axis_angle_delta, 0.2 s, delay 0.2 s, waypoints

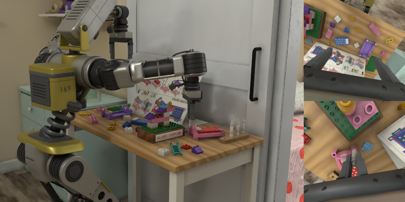R 423 -305 87, 1 0 -100, 57 82 0, 13. L 338 48 324, 0 0 -100, 0 100 0, 110. Base. Camera -848 -1238 498, 72 66 -21, 68 -74 1

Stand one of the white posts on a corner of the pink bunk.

right position: 0.0 -0.1 -1.5; rotation: 0.13 0.87 -0.48 0.5; gripper: 0.0
left position: 0.0 0.0 0.0; rotation: 0.44 0.89 0.13 0.1
base: 0.0 0.0 0.0
